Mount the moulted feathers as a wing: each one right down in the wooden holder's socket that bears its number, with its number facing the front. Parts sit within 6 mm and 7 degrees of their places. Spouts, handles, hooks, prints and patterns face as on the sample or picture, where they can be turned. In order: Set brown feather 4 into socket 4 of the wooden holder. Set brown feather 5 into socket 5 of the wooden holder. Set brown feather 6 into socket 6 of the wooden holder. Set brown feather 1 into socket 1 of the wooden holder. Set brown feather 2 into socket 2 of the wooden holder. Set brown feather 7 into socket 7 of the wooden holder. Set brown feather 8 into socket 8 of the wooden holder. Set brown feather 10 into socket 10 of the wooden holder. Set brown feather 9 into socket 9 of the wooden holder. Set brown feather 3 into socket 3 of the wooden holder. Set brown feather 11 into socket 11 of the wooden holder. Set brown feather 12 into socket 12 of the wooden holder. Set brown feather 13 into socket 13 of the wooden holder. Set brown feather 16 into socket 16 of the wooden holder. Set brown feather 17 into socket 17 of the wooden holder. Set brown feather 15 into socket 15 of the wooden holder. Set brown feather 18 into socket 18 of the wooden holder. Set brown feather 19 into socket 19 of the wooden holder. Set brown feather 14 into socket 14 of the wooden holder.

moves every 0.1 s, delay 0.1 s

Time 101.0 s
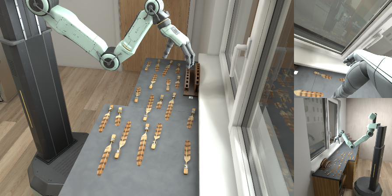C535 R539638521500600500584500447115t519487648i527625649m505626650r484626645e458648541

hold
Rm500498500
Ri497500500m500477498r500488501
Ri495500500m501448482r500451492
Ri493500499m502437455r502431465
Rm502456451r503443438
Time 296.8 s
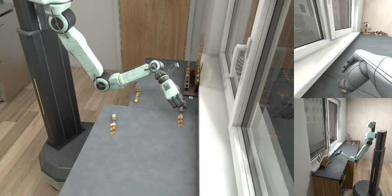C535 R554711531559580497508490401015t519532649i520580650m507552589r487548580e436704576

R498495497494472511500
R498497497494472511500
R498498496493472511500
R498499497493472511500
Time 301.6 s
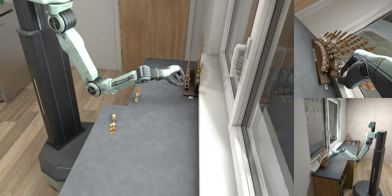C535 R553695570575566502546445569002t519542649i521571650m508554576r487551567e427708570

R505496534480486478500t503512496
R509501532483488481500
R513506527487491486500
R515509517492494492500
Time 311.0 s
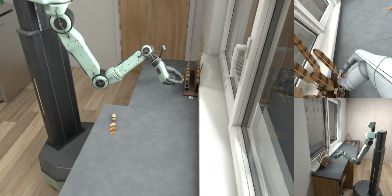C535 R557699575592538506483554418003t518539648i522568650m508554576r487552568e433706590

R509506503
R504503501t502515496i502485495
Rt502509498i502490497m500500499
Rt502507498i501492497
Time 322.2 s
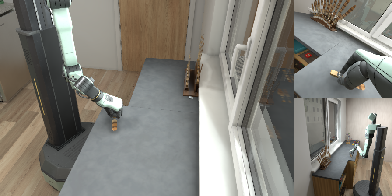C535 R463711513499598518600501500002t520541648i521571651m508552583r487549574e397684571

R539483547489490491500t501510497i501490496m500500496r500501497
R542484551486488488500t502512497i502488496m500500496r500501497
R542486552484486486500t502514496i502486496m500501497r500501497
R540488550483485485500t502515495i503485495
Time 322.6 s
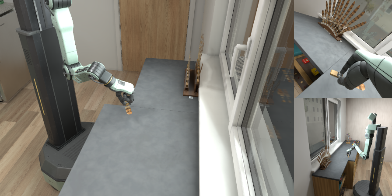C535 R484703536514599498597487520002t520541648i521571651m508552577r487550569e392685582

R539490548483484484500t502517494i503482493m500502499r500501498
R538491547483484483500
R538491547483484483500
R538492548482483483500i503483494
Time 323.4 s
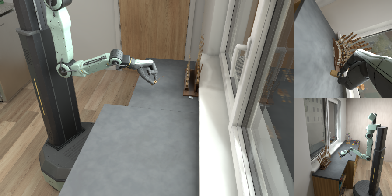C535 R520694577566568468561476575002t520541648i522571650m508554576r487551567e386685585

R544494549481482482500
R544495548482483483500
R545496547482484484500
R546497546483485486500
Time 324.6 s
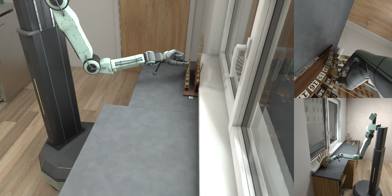C535 R566693618596521482518502598002t520541648i522571650m508554576r487551567e422680588

Rt501507498i500492498m500500499r500501500
hold
hold
R500504500499498497500t501509498
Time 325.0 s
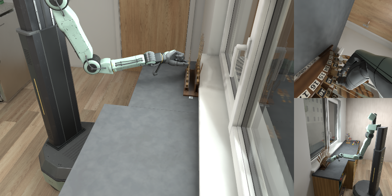C535 R566693618596521482518502598003t520541648i521571651m508554575r487552567e422680588

R499507499499496495500
R499509498
R500508498
R500505499
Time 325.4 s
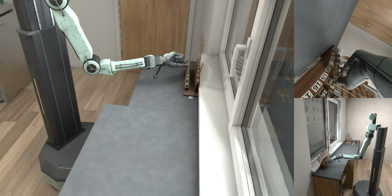C535 R566695618598516485515502599003t520541649i521571651m508554575r487552567e421680587

hold
Rt503510497i502489496
Rt503512496i502487495
Rt503515495i503485495
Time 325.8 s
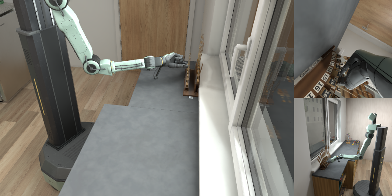C535 R566696618598516485515502599002t519541648i521571650m508554575r487552567e421680587

R500503499i503484495
R500505499t503516495
R500508499t503514495
R500509499501500501500t503514496
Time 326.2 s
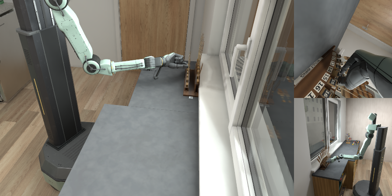C535 R566697618598516485515502599002t520542648i522571651m508554575r487552567e422680587

R500510498502500502500
R500512498502500503500
R501513498501500503500t507513496
hold
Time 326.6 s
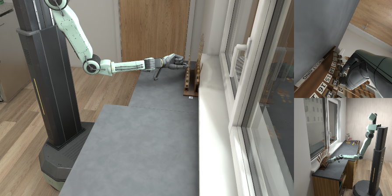C535 R566698617597517486515500599001t516543648i521572651m508554575r487552567e422680587

Rt505512497
hold
hold
R500506499t503506499i501492498
R498501501499500501500t501500500i500499500
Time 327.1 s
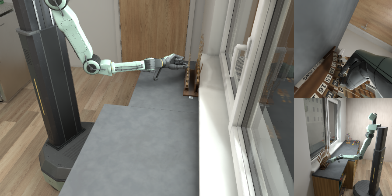C535 R566698617597518486515499599001t515543648i521572651m508554575r487552567e422680587

R495499502t500499500i500501500
R491497503500500502500
R490492503t500500499i500501499
R493488503t501498500i500502500m500500501r500499501
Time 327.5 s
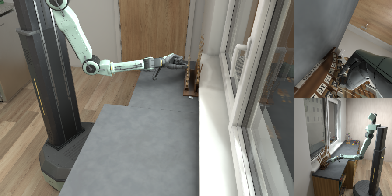C535 R564697618597520486515500599003t515542648i521573651m508554575r487552567e419681587

R497492502t502496501i499503500m500499506r500498506
Rt503496501i500502500m500496507r500497508
Rm500499505r500497508
Rt502499500i500499499m500500503r500499506
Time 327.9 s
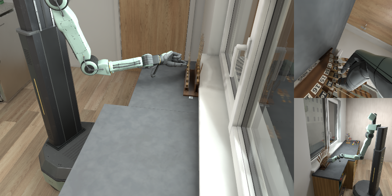C535 R562694619597520486515500599007t518538649i521576651m509551582r487549575e418681587

Rt501503500i500496500m499501508r500500504
R502497500t501505500i500494500
R504495500t501505500
R508496499t501504500i501495500r500500501
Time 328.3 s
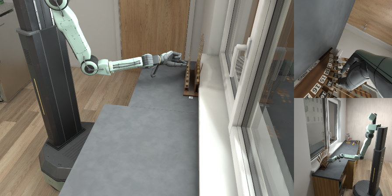C535 R563694619597520486515500599002t519541649i521571651m508552589r487549579e419681587

R510499498t500501499i500497499
R507504498t500506498i501492497m500500498r500500498
R503509498t500502500i500499500m501500500r500499500
R501511498t500502500i500498500r500500499
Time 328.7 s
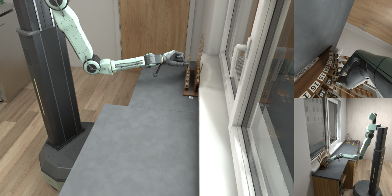C535 R566694618597520486515500599000t519545647i522565649m508553589r487549579e422680587

R500511498t502506498i501493498m500500497r500501498
R500508499t502511496i502487495r500500496
R500505500t502508498i502490497m500500496r500500496
Rt501500500i501496499m500500496r500500497
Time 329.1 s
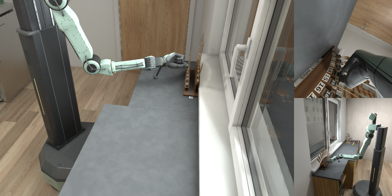C535 R566696618597519486515500599000t519551646i522563649m508553585r487548575e422680587

Rt501498501m500500496r500501497
Rm500500497
hold
Rr500501499
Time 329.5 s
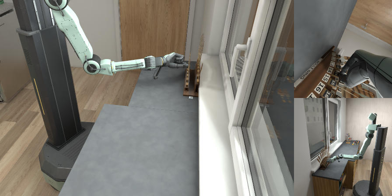C535 R566696618597519486515500599000t519550647i523563649m508553581r487550572e422680587

Rt501495501i500502500m500500501r500500501
R499505499t500488502i498511501m500500505r500499505
R496504500t500483502i498516501m500500507r500499507
R494503501t501485502i498516501m500500506r500499506
R491499502t501490501i499510500
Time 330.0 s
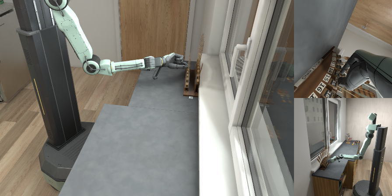C535 R565697618597519486515500599011t518536648i520580650m508553589r487548579e421681587

R487494501t502492501i499503500
R482482497502502500500t503495500
R479469491504504500500t501499500i500499500
R484458484507507501500t500502500
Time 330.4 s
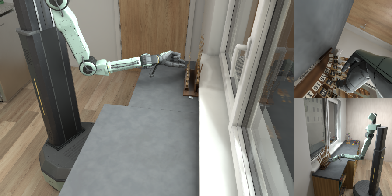C535 R557687615596521483519496598018t520530649i520581650m508553589r487548580e413683587

R492450479509509501500
R500446475511511501500
R507445472513513502500
R515446471513514502500
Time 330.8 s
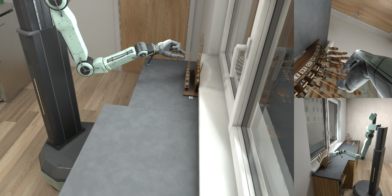C535 R557667605592527472533482593016t520532649i520581650m508553589r487548580e415682586

R521447471513513501500
R525456473510511501500
R527466477507508501500
R523479485504504500500
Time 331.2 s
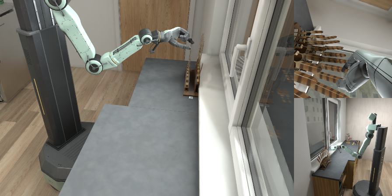C535 R567648593586534462548470582016t520532649i520581650m508553589r487548580e430677585

R517489493502502500500
R514497497
R514499498
R513500498
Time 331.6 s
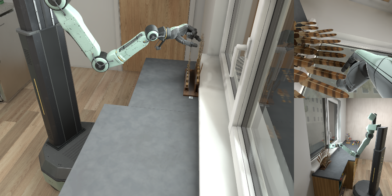C535 R575645590585535461549468581016t520532649i520581650m508553589r487548580e437674585

R511501498
R506500497
R501500495
R498501493
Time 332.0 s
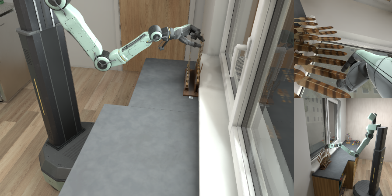C535 R577645589586535461549468581016t520532649i520581650m508553589r487548580e439673584

R498501493
R497500497
R494500501
R489500504
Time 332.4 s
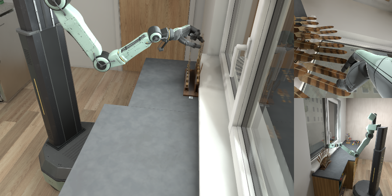C535 R576645587586534461549468581016t520532649i520581650m508553589r487548580e438674584

R485499505
R488499503
R495500501
hold
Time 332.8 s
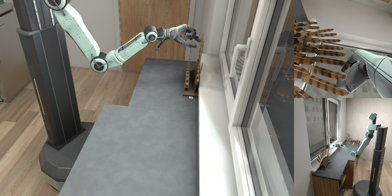C535 R571645589586534461549468581016t520532649i520581650m508553589r487548580e434675584

hold
R495500500
R490498497
R488495487
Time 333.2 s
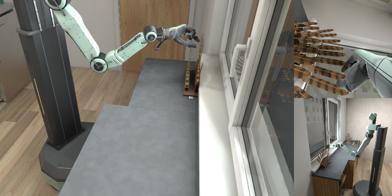C535 R569645588586534461549468581016t520532649i520581650m508553589r487548580e433676584

R490492477
R496491473
R502492474
R508495483
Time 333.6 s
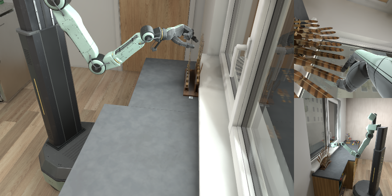C535 R567641578586534462549468581016t520532649i520581650m508553589r487548580e433676580

R511498493
R513499497
R514500497
R512501498
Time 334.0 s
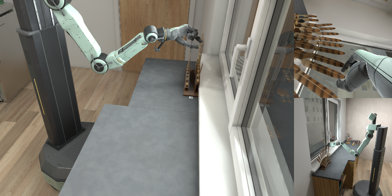C535 R573641575586535461549468581016t520532649i520581650m508553589r487548580e438673579

R509500498
R504500496
R500501493
R499501492
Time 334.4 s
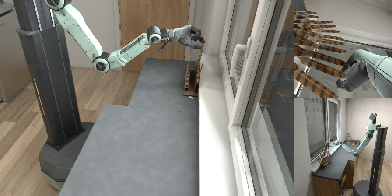C535 R575641574586534461549468581016t520532649i520581650m508553589r487548580e439672578

R498502493
R496501497
R493499502
R488499504
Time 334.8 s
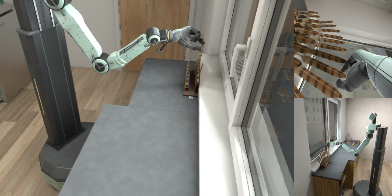C535 R573641572586534462549468581016t520532649i520581650m508553589r487548580e438673577

R484500504
R489499503
hold
hold
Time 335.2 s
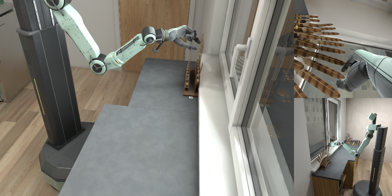C535 R568641573586534461549468581016t520532649i520581650m508553589r487548580e435675578

hold
R495501499
R490502497500499500500
R489506489500496500500
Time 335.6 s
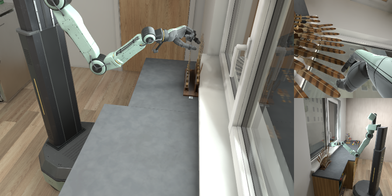C535 R566642573586534463548468582016t520532649i520581650m508553589r487548580e433676578

R489511480500492500500
R491515474500489500500
R492516471500487500500
R496514472500488500500
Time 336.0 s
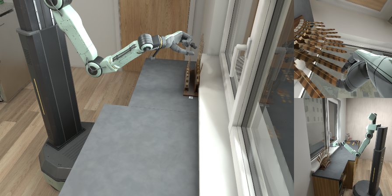C535 R563648563591534475536469588016t520532649i520581650m508553589r487548580e430676571

R501512475500490500500
R505509482500494500500
R508505490500497500500
R510501496500499501500
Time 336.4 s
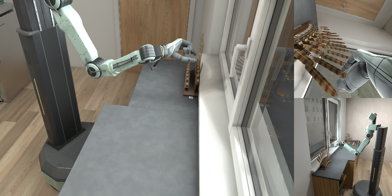C535 R564652556593534485526468591016t520532649i520581650m508553589r487548580e433674565

R511500498
R510500499
R508500499
R507499499
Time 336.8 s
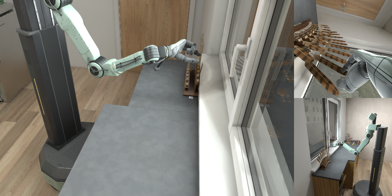C535 R569652555593534485526468591016t520532649i520581650m508553589r487548580e437672564

R506499499
R501500500
R495500500
R490500501
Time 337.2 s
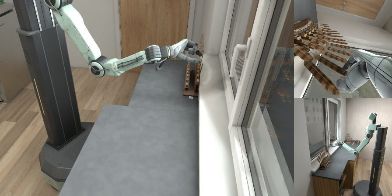C535 R569651555593534485526469591016t520532649i520581650m508553589r487548580e437672564

R487500502
R489500502
hold
hold
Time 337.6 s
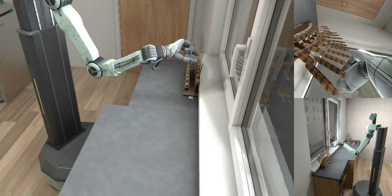C535 R565652555593534485526469591016t520532649i520581650m508553589r487548580e434673565

R500500500
R496501500
R492503498
R491508490
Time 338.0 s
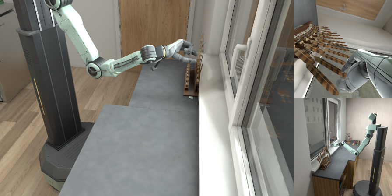C535 R563652555593534485526468591016t520532649i520581650m508553589r487548580e433674565

R492514481
R494521472
R497525468
R502522471
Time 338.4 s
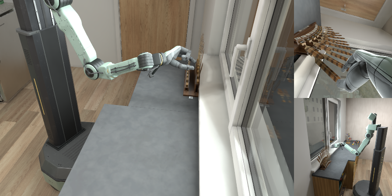C535 R561662542593534485526468591016t520532649i520581650m508553589r487548580e430674562

R506516477
R508509486
R510503493
R513501497
